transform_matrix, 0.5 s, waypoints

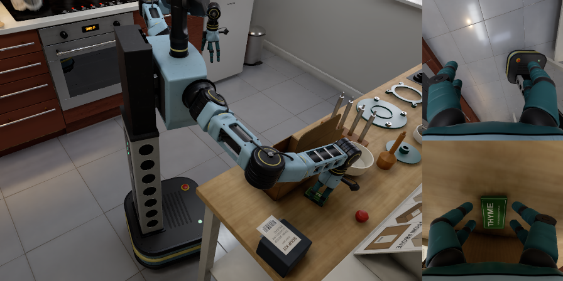R 433 -489 35, -1 5 -100, -90 -44 -1, 64, tips 19 -40 131, 19 40 131, -19 40 131, -19 -40 131. L 363 420 133, 0 0 -100, 0 -100 0, 112, tips 19 66 131, 19 -66 131, -19 -66 131, -19 66 131. Base. Camera -265 -964 906, 33 66 -67, 92 -38 8
right matrix: 0.445 -0.896 -0.009 0.433 -0.894 -0.445 0.051 -0.489 -0.050 -0.015 -0.999 0.035; gripper: 0.064; thumb: 0.019 -0.040 0.131; index: 0.019 0.040 0.131; middle: -0.019 0.040 0.131; ring: -0.019 -0.040 0.131
left matrix: 1.000 0.000 -0.003 0.363 0.000 -1.000 -0.001 0.420 -0.003 0.001 -1.000 0.133; gripper: 0.112; thumb: 0.019 0.066 0.131; index: 0.019 -0.066 0.131; middle: -0.019 -0.066 0.131; ring: -0.019 0.066 0.131
base: 0.000 0.000 0.000

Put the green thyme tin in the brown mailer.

right matrix: 0.445 -0.895 -0.006 0.432 -0.894 -0.445 0.053 -0.489 -0.050 -0.018 -0.999 0.017; gripper: 0.056; thumb: 0.019 -0.034 0.131; index: 0.019 0.034 0.131; middle: -0.019 0.034 0.131; ring: -0.019 -0.034 0.131
left matrix: 1.000 -0.001 -0.002 0.362 -0.001 -1.000 -0.001 0.420 -0.002 0.001 -1.000 0.133
